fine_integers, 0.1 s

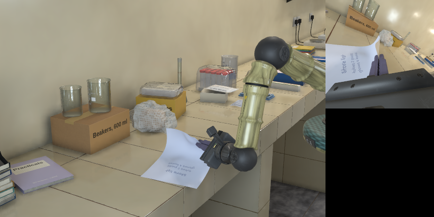R 565 -20 98, 29 -95 -14, -66 -30 69, 2. Camera 974 1325 638, -20 -94 -28, -98 21 -1
56501,-1959,9831,17186,-4441,8042,161

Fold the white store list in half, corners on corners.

56783,-1877,9973,16310,-3016,7807,0
